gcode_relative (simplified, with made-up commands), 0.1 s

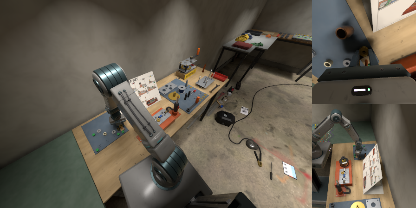R 519 110 25, 0 0 -100, -24 -97 0, 27. Base. Camera -9 108 765, 57 -36 -73, -54 -84 0

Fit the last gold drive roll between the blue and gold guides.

G91 G1 X-0.4 Y-0.8 Z6.7 A0.0 B0.0 C0.0 S14.8
